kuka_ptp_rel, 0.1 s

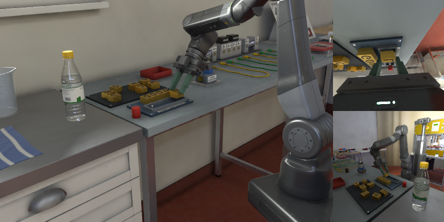R joints -21 24 81 41 79 -101, 450 252 912, -24 60 -77, -93 -37 0, 39. Torso joints 274. Base. Camera -614 684 1274, 88 -32 -36, -35 -94 -3

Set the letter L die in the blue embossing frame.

PTP_REL {A1 0.00, A2 0.07, A3 0.28, A4 0.05, A5 -0.27, A6 -0.24}
GRIP(29.4)
